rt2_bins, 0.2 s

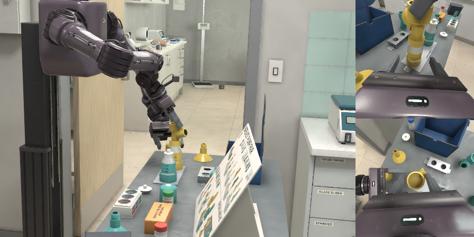R 437 -12 1046, 49 28 -83, 49 -87 0, 59. L 409 32 942, 44 -78 -44, -87 -49 0, 82. Base. Camera 750 -1809 1471, -16 96 -22, 98 18 3

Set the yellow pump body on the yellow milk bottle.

0 128 128 128 128 128 128 81 128 128 128 128 128 128 65 128 128 128
